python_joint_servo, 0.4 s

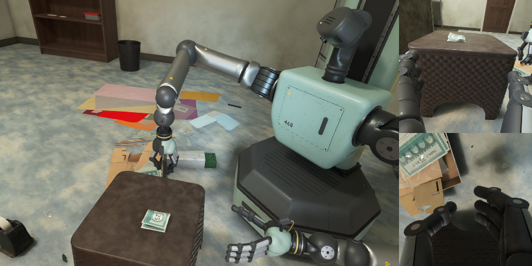R joints 114 59 -129 112 -69 5 1, 463 -345 179, -1 1 -100, -76 65 2, 26, tips 0 -23 145, 23 21 147, 0 21 147, -23 21 146. L joints -9 54 -31 130 3 0 127, 475 83 267, 69 -72 -1, -72 -69 0, 126, tips 0 76 145, 23 -74 147, 0 -74 147, -23 -74 147. Torso joints 10. Camera 857 370 841, -53 -68 -51, -81 57 8
right.servo_j([1.988, 1.022, -2.247, 1.958, -1.200, 0.096, 0.015])
right.gripper.move(0.026)
right.move_thumb(0.000, -0.023, 0.145)
right.move_index(0.023, 0.021, 0.147)
right.move_middle(0.000, 0.021, 0.147)
right.move_ring(-0.023, 0.021, 0.146)
left.servo_j([-0.161, 0.939, -0.540, 2.275, 0.058, -0.005, 2.219])
left.gripper.move(0.126)
left.move_thumb(0.000, 0.076, 0.145)
left.move_index(0.023, -0.074, 0.147)
left.move_middle(0.000, -0.074, 0.147)
left.move_ring(-0.023, -0.074, 0.147)
torso.move(0.010)

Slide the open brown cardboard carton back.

right.servo_j([1.834, 1.100, -2.194, 1.905, -1.170, -0.002, -0.309])
right.move_thumb(0.000, -0.023, 0.144)
right.move_index(0.023, 0.022, 0.146)
right.move_middle(0.000, 0.022, 0.146)
left.servo_j([-0.161, 0.938, -0.541, 2.273, 0.059, -0.003, 2.218])
